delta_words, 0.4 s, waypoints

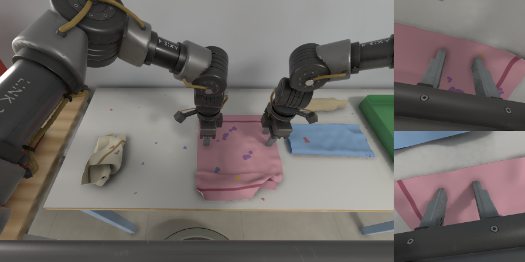R 246 553 360, -1 100 0, 0 0 -100, 40. L 32 552 360, 0 100 0, 1 0 100, 40. Base. Head 0 55. Camera 567, 0 82 57, 100 0 0

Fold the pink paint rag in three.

R down 4 L down 5 B500500500
